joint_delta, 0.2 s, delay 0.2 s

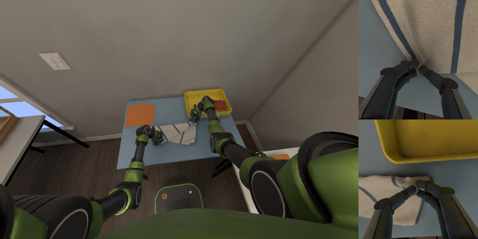R joints 7 31 52 40 -89 80, 639 -216 841, 0 0 -100, 0 -100 0, 0, tips 0 -12 143, 12 3 145, -12 2 146. L joints -8 5 83 36 -76 105, 502 102 799, -1 4 -100, 21 -98 -4, 0, tips 0 9 146, 12 -7 147, -12 -7 147. Torso joints 704. Base. Head -8 56. Camera 105 -11 1698, 55 -8 -83, -14 -99 0

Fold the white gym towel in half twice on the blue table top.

R500474579503471524500t500508497i500496498m500492496 L508494556496462507500t500485493i500510495m500512494 B500500500
